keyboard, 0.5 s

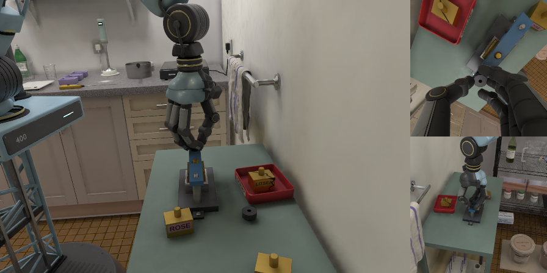R -41 291 691, 0 100 1, -81 0 -59, 25, tips 0 -21 175, 30 8 174, 0 27 179, -30 9 175. Camera 403, -2 38 92, 100 5 0

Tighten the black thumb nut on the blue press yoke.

> e22 x15
